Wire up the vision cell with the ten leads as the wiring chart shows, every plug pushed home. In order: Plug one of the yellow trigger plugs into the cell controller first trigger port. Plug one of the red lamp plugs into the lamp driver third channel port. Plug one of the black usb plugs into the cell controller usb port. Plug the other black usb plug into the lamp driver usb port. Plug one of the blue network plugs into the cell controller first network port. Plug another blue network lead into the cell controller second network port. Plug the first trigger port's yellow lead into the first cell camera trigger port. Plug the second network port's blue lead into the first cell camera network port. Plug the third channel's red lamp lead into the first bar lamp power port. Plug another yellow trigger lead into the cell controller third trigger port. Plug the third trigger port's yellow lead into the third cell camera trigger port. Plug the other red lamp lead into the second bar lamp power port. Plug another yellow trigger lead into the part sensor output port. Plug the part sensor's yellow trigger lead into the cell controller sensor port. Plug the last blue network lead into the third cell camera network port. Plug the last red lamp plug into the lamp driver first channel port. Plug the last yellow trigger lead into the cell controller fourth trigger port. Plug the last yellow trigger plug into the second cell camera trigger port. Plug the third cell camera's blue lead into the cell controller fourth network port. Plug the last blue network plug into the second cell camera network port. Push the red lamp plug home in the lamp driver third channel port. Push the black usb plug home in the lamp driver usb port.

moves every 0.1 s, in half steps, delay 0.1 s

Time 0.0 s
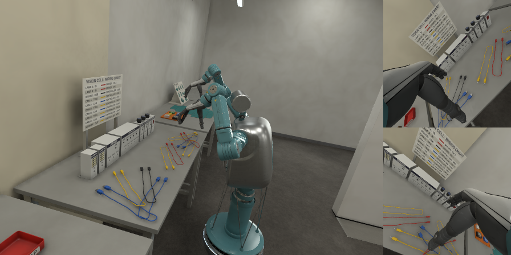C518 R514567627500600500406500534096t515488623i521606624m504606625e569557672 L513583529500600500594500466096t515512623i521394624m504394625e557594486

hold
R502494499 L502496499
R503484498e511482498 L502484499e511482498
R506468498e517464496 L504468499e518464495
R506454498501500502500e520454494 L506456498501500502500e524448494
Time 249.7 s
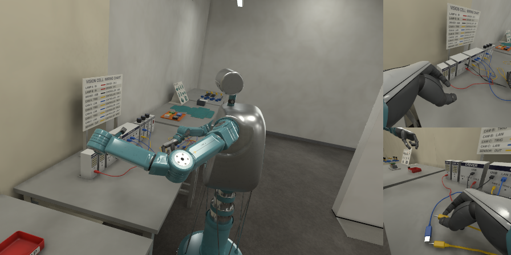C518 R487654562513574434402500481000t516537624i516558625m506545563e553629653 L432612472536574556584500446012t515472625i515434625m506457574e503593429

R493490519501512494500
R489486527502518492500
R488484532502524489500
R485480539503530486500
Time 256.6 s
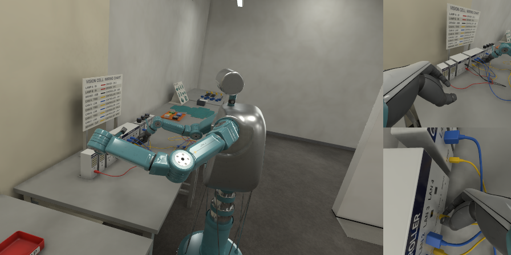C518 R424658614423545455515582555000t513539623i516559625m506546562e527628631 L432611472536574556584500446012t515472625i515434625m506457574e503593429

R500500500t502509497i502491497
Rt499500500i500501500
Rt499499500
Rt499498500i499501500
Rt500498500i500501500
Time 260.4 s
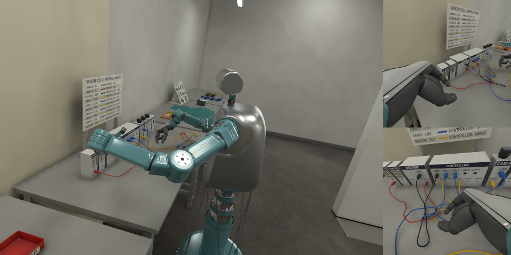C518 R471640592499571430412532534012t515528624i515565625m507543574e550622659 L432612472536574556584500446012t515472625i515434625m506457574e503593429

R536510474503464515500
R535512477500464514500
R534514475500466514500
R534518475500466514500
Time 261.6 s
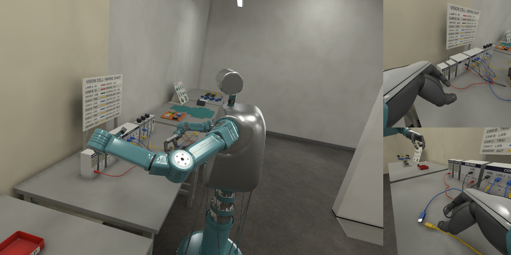C518 R491653577524574438406501465012t515528624i515565625m507543574e559623661 L432612472536574556584500446012t515472625i515434625m506457574e503593429

R503516491
hold
hold
hold
hold
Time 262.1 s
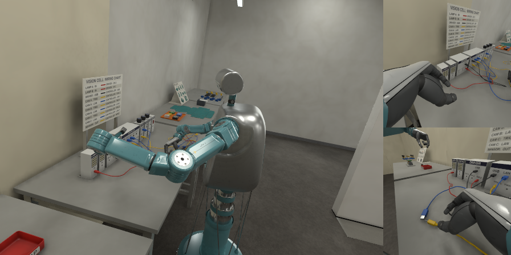C518 R492656575525574438407500463012t515528624i515565625m507543574e560625659 L432612472536574556584500446012t515472625i515434625m506457574e503593429

R503504491
R508508480500502500500
R514510470500504500500
R516512466500506500500
R515522468500506500500
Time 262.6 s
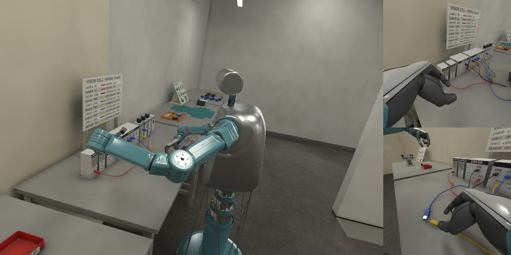C518 R494657571524574438407500464012t515528624i515565625m507543574e560627657 L432612472536574556584500446012t515472625i515434625m506457574e503593429

R511530476500504500500
R507532486
R503528493
R501522497
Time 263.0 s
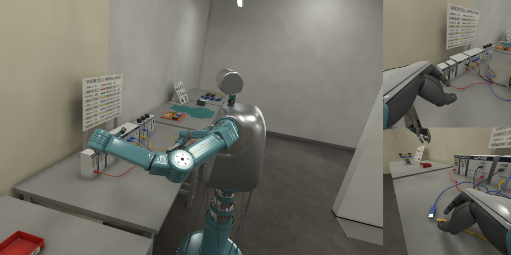C518 R496663566522574437406500467012t515528624i515565625m507543574e562631654 L432612472536574556584500446012t515472625i515434625m506457574e503593429

R499516498
R500508500
hold
Rt500502500i500499500
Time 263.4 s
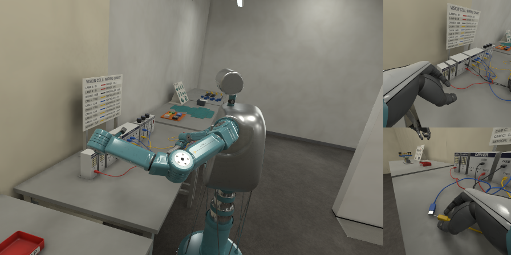C518 R496666566522574437406500467011t515528624i515565625m507543574e562632653 L432612472536574556584500446012t515472625i515434625m506457574e503593429

Rt500504500i500497500
hold
Ri500496500
Rt499503500i500496500
Rt499499500i500501500
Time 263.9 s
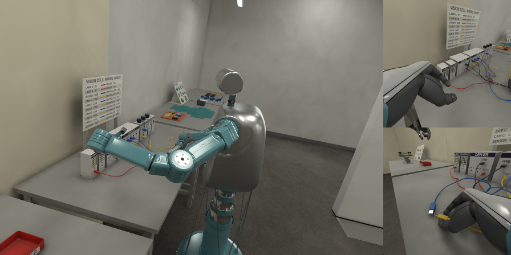C518 R496666566522574437406500467006t516532624i515562625m507543574e563632653 L432612472536574556584500446012t515472625i515434625m506457574e503593429

Rt500509497i501491497m500500498
Rt501517495i503484494m500500497
Rt502520493i504480493
Rt501513496i502487496m500500497
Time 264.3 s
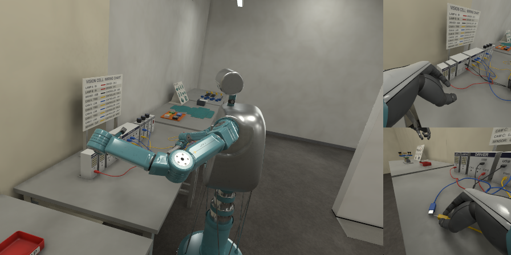C518 R496666566522574437406500467000t516535623i516558624m507543573e563632653 L432612472536574556584500446012t515472625i515434625m506457574e503593429

Rt502514495i502486494m500500497
Rt502516494i501484493m500500497
Rt502517493i502483492m500500497
Rt503520492i503481492m500500497
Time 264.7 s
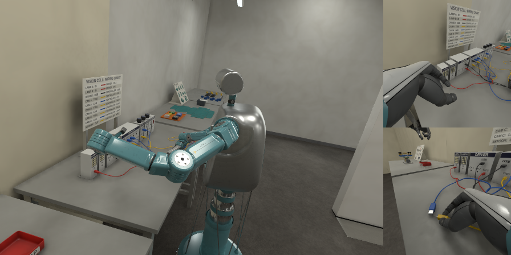C518 R496666566522574437406500467000t515536623i517557624m507544569e563632653 L432612472536574556584500446012t515472625i515434625m506457574e503593429

Rm500500497
R500494500t503521492i504480492m500500497
R500488500i503479491m500500497
R500480500t503522491
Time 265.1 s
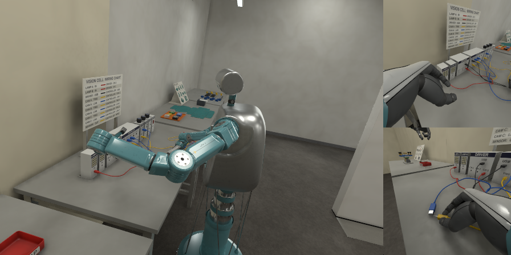C518 R497666566522574437406500467000t515536623i517557624m507544566e563632653 L432612472536574556584500446012t515472625i515434625m506457574e503593429

R500470500i504478490m500501498
R500462500t503523490i504477489
R500458500
R500464500t504524490i504476488
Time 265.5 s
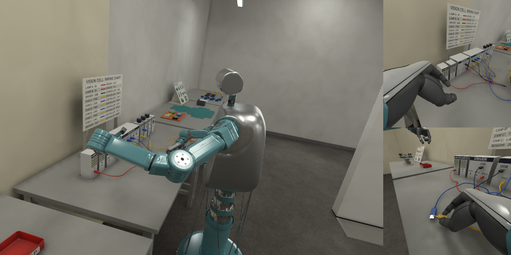C518 R496660566522574437406500467000t515537623i517557625m507544563e562631654 L432612472536574556584500446012t515472625i515434625m506457574e503593429

R500472500t504525489
R500484500i505475488
Rt504526488i505475487
Rt504527488i505474487
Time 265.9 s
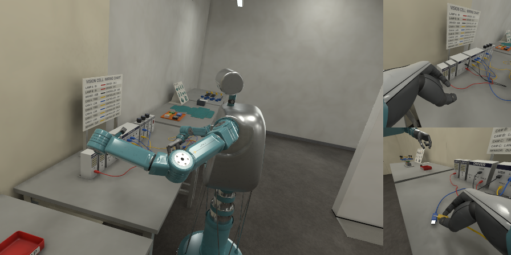C518 R497654566522574437406500467000t516537623i516557624m507545563e560630655 L432612472536574556584500446012t515472625i515434625m506457574e503593429

Ri505473486
Rt504528487i505473486
Rt504529486i505472485
R497500509500506500500
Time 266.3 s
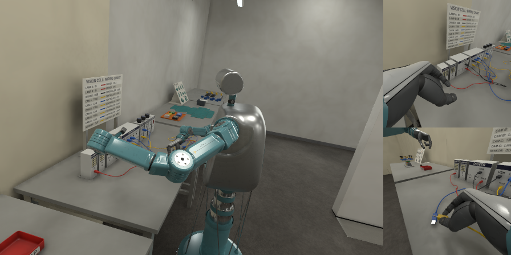C518 R497654566522574437406500467000t516537623i517557625m507545563e560630655 L432612472536574556584500446012t515472625i515434625m506457574e503593429

R492498524500512500500t505530485i506471484
R489494541500520500500i506470483
R484492551500526500500
R483490561500530500500i506470484
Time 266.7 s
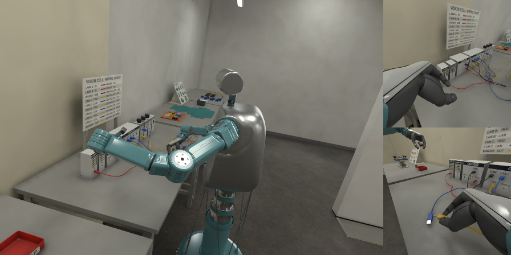C518 R495653570517574435403500475000t516537623i516557624m507545563e563628657 L432612472536574556584500446012t515472625i515434625m506457574e503593429

R478488569500536500500
R479486574500538500500
R477486575500538500500
R477486575503538501500
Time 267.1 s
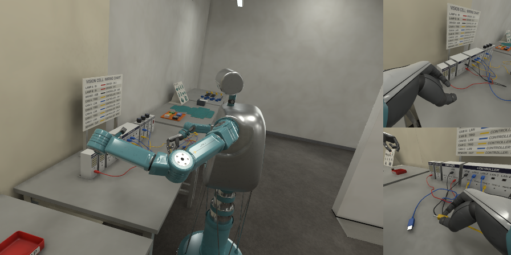C518 R490651585500574433400500500000t516537623i516557625m507545563e572625662 L432612472536574557584500446012t515472625i515434625m506457574e503593429

R477488575503538501500
R479488574500538500500e526488507
R479488574500540500500e522492505
R476490573500540500500
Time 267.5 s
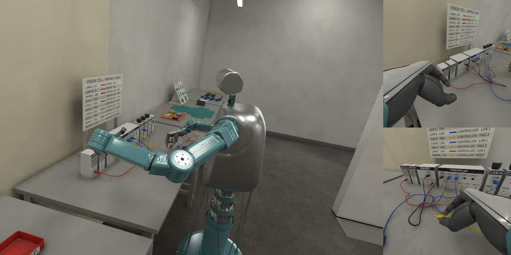C518 R484648601482575436404500527000t516537623i516557625m507545563e578622664 L432612472536574557584500446012t515472625i515434625m506457574e503593429

R476492573500538500500
R476494573502538499500
R478494572502538499500
R477494570501540502500
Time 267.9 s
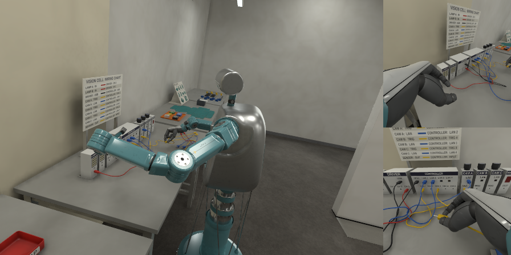C518 R479646617465575444416501553000t516537623i516557625m507545563e581623664 L432612472536574556584500446012t515472625i515434625m506457574e503593429

R476496573503540501500
R476500573502538499500
R475500571500538500500
R475502571500540500500
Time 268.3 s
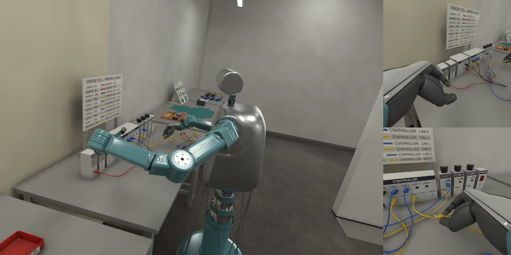C518 R473645633451575456434500575000t516537623i516557625m507545563e581626660 L432612472536574556584500446012t515472625i515434625m506457574e503593429

R475502571502540499500e473518484
R475504571502538499500e468514485
R475506571500538500500e466516481
R475506571501538502500e464516481
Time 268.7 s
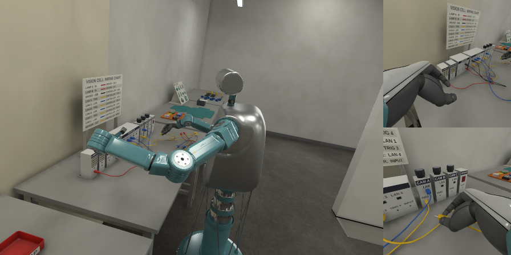C518 R467646649441575472458500591000t516537623i516557625m507545563e575630657 L432612472536574556584500446012t515472625i515434625m506457574e503593429

R474506570503538501500e456514481
R474508570502540499500e452510481
R474508570500540500500
R471510569500538500500
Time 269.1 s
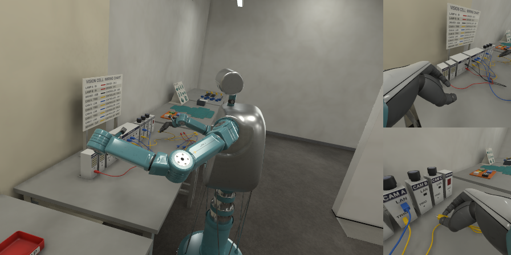C518 R462647665435576490485500599000t516537623i516557625m507545563e566633653 L432612472536574556584500446012t515472625i515434625m506457574e503593429

R468514569502538499500
R466520561502538499500
R464526550502534499500
R464528536501526502500
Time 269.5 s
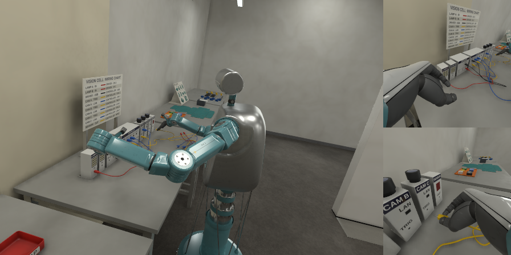C518 R455650680435576508513500599000t516537623i516557625m507545563e554633648 L432612472536574556584500446012t515472625i515434625m506457574e503593429

R465528523501518502500
R471526514500510500500
R478520507
R488512503
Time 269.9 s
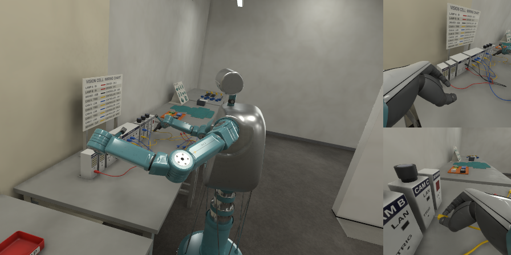C518 R448656686437576518527500596000t516537623i516557625m507545563e543632643 L432612472536574556584500446012t515472625i515434625m506457574e503593429

hold
hold
hold
hold
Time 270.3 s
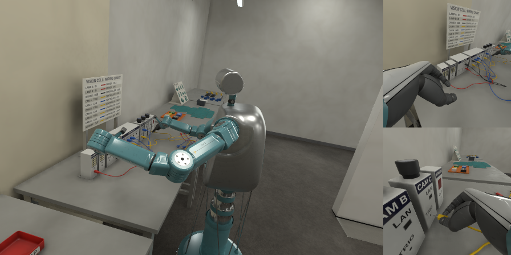C518 R446658687437576518528500596000t516537623i516557625m507545563e541631642 L432612472536574556584500446012t515472625i515434625m506457574e503593429

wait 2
R496500501501502502500
R493500500
R493500500
R494500502
R492500503
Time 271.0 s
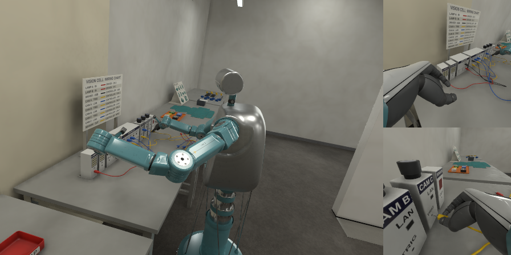C518 R445658687437575519528500596000t516537623i516557625m507545563e540631642 L432612472536574556584500446012t515472625i515434625m506457574e503593429

R492500503
R492500503
R491500501
R496500501
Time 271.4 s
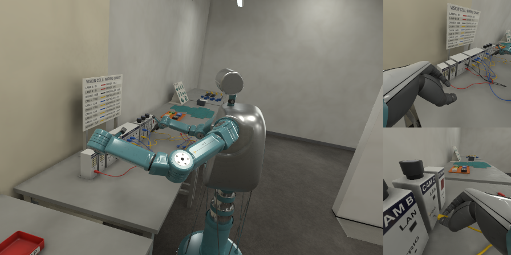C518 R444658687437575519528500596000t516537623i516557625m507545563e539630642 L432612472536574556584500446012t515472625i515434625m506457574e503593429

hold
hold
R493500500
R490500499
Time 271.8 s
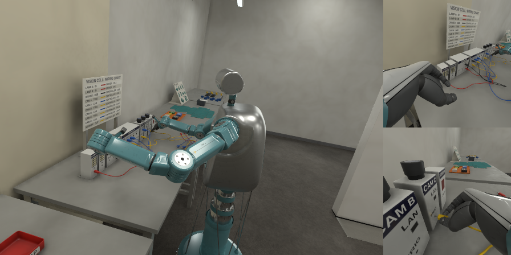C518 R443658687437575519528500596000t516537623i516557625m507545563e538630641 L432612472536574556584500446012t515472625i515434625m506457574e503593429

R487500499
R486502500
R486500500
R484500498
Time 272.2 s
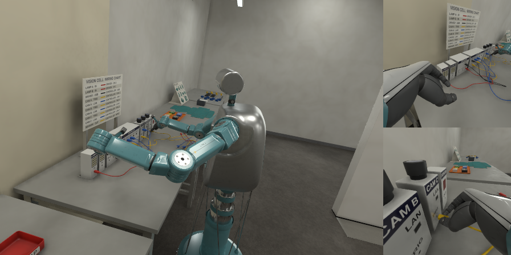C518 R442658688437575519529500596000t515537623i516557625m507545563e536629641 L432612472536574556584500446012t515472625i515434625m506457574e503593429

R483502499t507529486i507469483
R480502499
hold
hold
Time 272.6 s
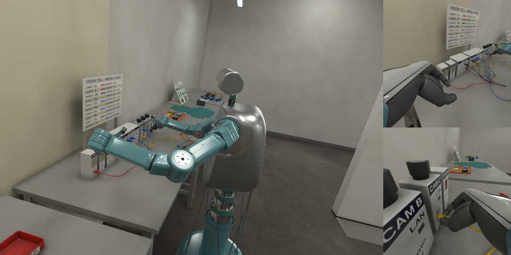C518 R440658688437576519529500596000t515537623i516557625m507545563e535628640 L432612472536574556584500446012t515472625i515434625m506457574e503593430

hold
R494500499
R502500499t506522491i505476489
R502500499t501508497i501491497
Rt499500500i500501500e502496506
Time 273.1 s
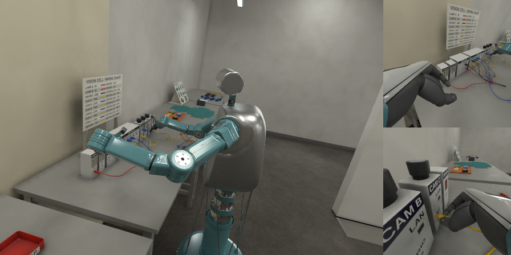C518 R441658688437575519529500596000t516537623i516557625m507545563e535628641 L432612472536574556584500446012t515472625i515434625m506457574e503593429

Rt499499500i500501500
Rt500498500i500501500
Rt500498500i500501500
R500500500t500494500i500504500m500500502
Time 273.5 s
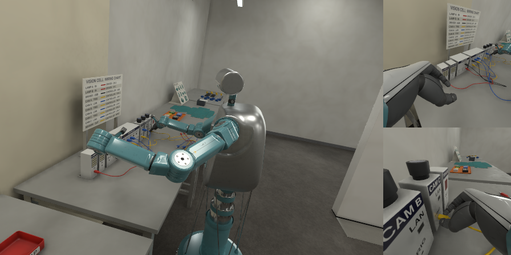C518 R441658688437575519528500596002t515535623i516560625m507545563e536628641 L432612472536574556584500446012t515472625i515434625m506457574e503592429

Rt500494501i499506500
Rm500499507
Rt500497501i499502500m500499504
Rm499499507
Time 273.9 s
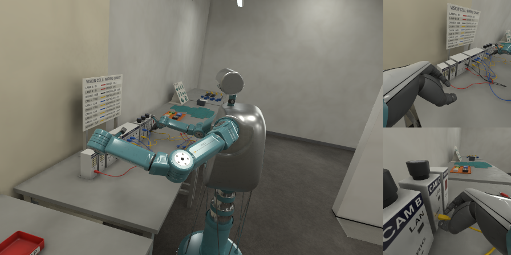C518 R441658688437575519528500596011t515529624i515566625m507544567e536628641 L432612472536574556584500446012t515472625i515434625m506457574e503593429

R504494499i500499500m499500505
R511486498m499500505
R518476498m500500502
R523466495m500500502
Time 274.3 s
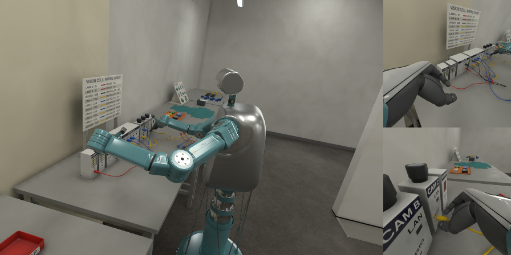C518 R442656687437575519528500596012t515528624i515566625m506543573e537628642 L432612472536574556584500446012t515472625i515434625m506457574e503593429

R532454494
R538448492
R539446491
R535452491
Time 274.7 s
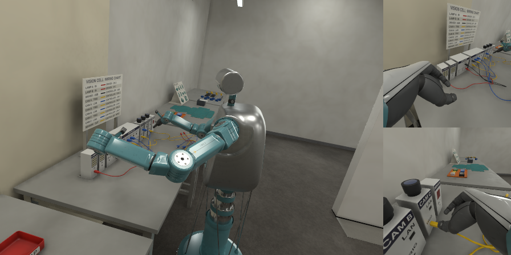C518 R449646686437575519528500596011t515528624i515566625m506543574e542630645 L432612472536574556584500446012t515472625i515434625m506457574e503593429

R529460493e515498516
R521470496e512496514
R511484498e505498508
R504494499
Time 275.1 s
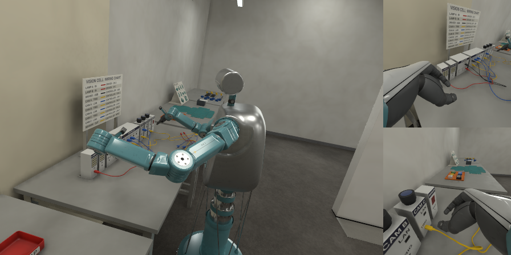C518 R455638684437575519528500596011t515528624i515566625m506543574e546630648 L432612472536574556584500446012t515472625i515434625m506457574e503593429

hold
hold
hold
B499496500
B499490500
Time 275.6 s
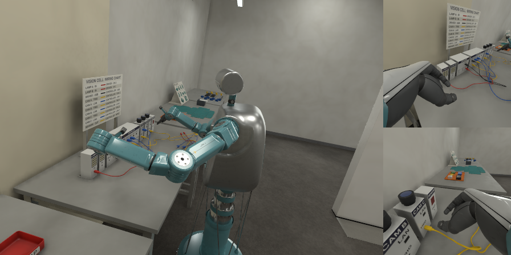C518 R455638684437575519528500596011t515528624i515566625m506543574e546630648 L432612472536574556584500446012t515472625i515434625m506457574e503593429

B498484500
B497478500
B496471500
B495465500
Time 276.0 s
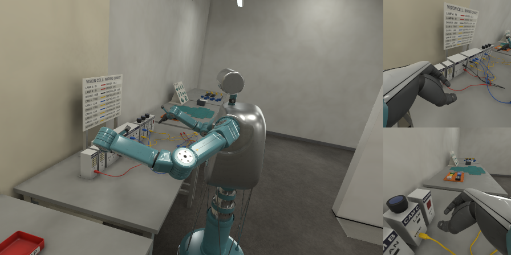C518 R458638692437575519528500596011t515528624i515566625m506543574e548630654 L435612479536574557584500446012t515472625i515434625m506457574e506593436

B494460500
B494455500
B493450500
B492446500
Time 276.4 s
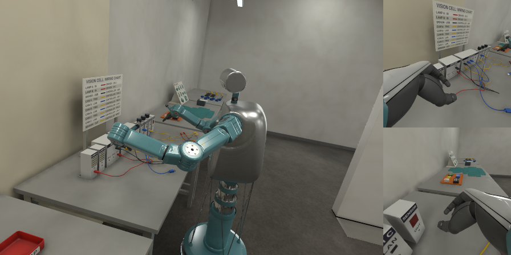C518 R465638710437575519528500596011t515528624i515566625m506543574e555630671 L441612497536574557584500446012t515472625i515434625m506457574e512593453

B492442500
B492439500
L500500500 B491436500
B490433500
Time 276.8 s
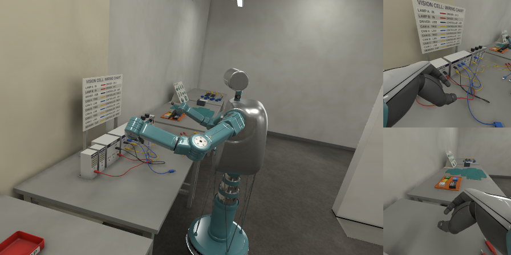C518 R474638735437575519528500596011t515528624i515566625m506543574e564630696 L451612523536574557584500446012t515472625i515434625m506457574e521593477

B490432500
B490431499
B491430499
B491430500
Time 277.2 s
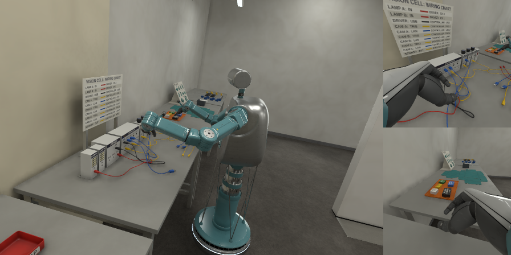C518 R486638765437575519529500596011t515528624i515566625m506543574e575630725 L462612552536574556584500446012t515472625i515434625m506457574e532593506

B490432500
B490433500
B491435500
B492437500
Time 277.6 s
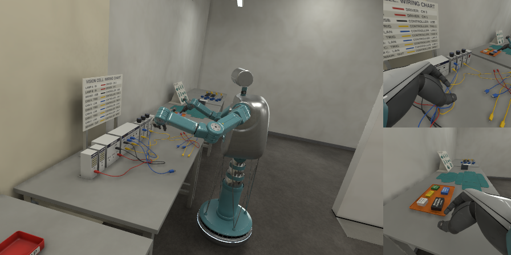C518 R497638794437575519529500596011t515528624i515566625m506543574e586630754 L473612581536574556584500446012t515472625i515434625m506457574e543593535

B492441500
B492444500
B492448500
B493453500
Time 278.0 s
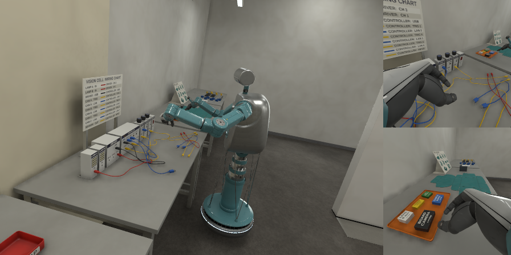C518 R506638819437575519529500596011t515528624i515566625m506543574e595630780 L482612606536574556584500446012t515472625i515434625m506457574e552593561

B494458500
B495464500
B496470500
B497475500
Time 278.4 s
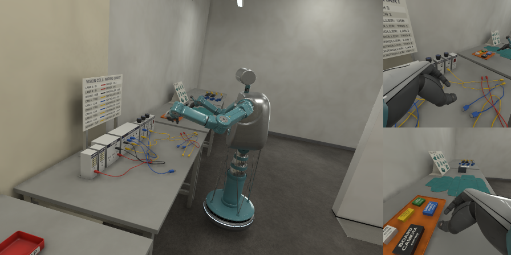C518 R512638835437575519528500596011t515528624i515566625m506543574e602630798 L488612622536574556584500446012t515472625i515434625m506457574e559593579

B498481500
B498488500
B499495500
hold
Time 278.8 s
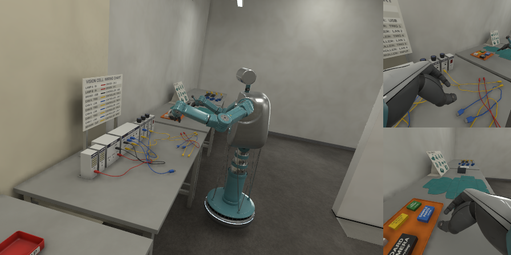C518 R515638843437575519529500596011t515528624i515566625m506543574e605630806 L491612631536574556584500446012t515472625i515434625m506457574e562593588

hold
hold
hold
R503496498500492500500 L504508517500496500500
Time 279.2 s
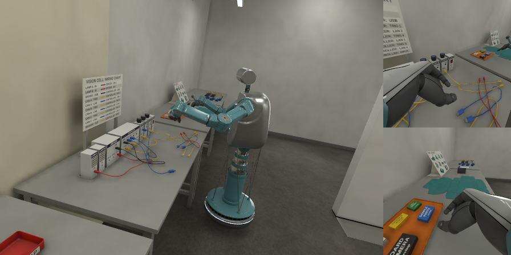C518 R515638843437575519529500596011t515528624i515566625m506543574e605630806 L491612630536574556584500446012t515472625i515434625m506457574e562593588

R505494497500484500500 L507518536500490500500
R509490496500478500500 L512528554500484500500
R511488495500472500500 L515534569500480500500
R513486494500468500500 L517540580500478500500
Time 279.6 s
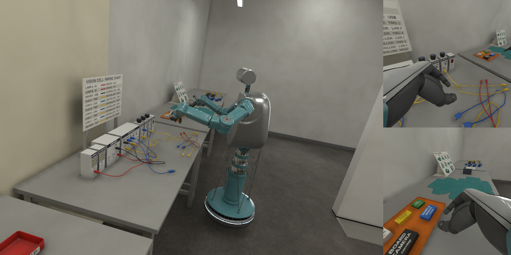C518 R516636842435575511516500599011t515528624i515566625m506543574e609630809 L493616639531574559589499453012t515472625i515434625m506457574e566594585

R513482494500464500500 L519544588500476500500
R514482493500462500500 L520546592501474502500
R514482493498462501500e547480536 L520544592501474502500
R512484492498462501500e545476535 L520544592500474500500
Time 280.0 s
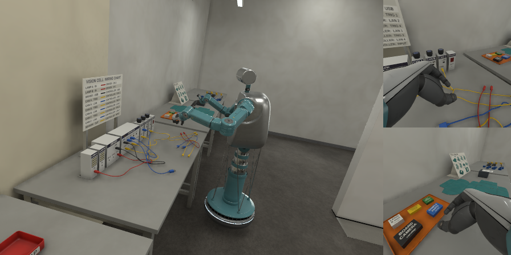C518 R519633840434575494490500599011t515528624i515566625m506543574e618628814 L496626658520575563595500470012t515472625i515434625m506457574e571596583

R512484492500462500500 L521546594500474500500
R513482494500462500500 L519544595501474502500
R513482494500462500500 L518544593501474502500
R512484492500462500500 L518544593500474500500
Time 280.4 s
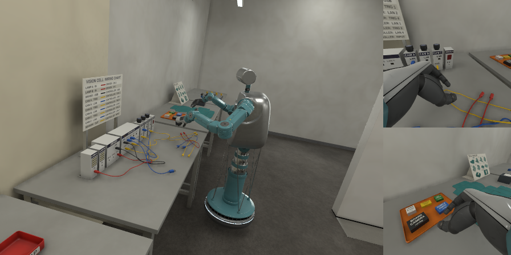C518 R522629837439575476463500593011t515528624i515566625m506543574e627623821 L500635678508575566599500488012t515472625i515434625m506457574e569603587

R512484492498462501500 L517546592500472500500
R512482492498462501500 L516548590501472502500
R512482492498462501500 L516550586501474502500
R512484492500462500500 L510552570500478500500
